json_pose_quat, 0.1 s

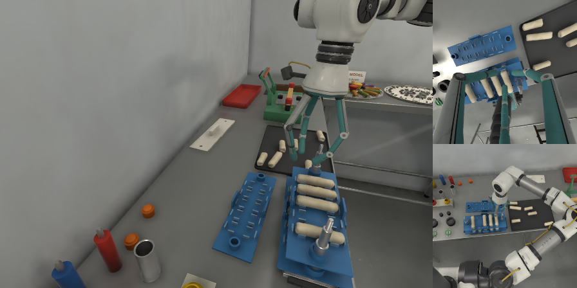R 476 -199 128, 6 9 -99, -71 -69 -11, 38, tips 0 -26 199, 22 13 199, -22 12 199. Base. Camera 488 263 414, 35 -78 -52, -92 -40 -2
{"arm": {"position": [0.476, -0.199, 0.128], "rotation": [0.055, -0.920, 0.388, -0.008], "gripper": 0.038, "thumb": [0.000, -0.026, 0.199], "index": [0.022, 0.013, 0.199], "middle": [-0.022, 0.012, 0.199]}, "base": [0.000, 0.000, 0.000]}

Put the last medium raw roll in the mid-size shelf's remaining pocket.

{"arm": {"position": [0.486, -0.218, 0.125], "rotation": [0.046, -0.873, 0.485, -0.012], "thumb": [0.000, -0.025, 0.199], "middle": [-0.023, 0.013, 0.199]}}
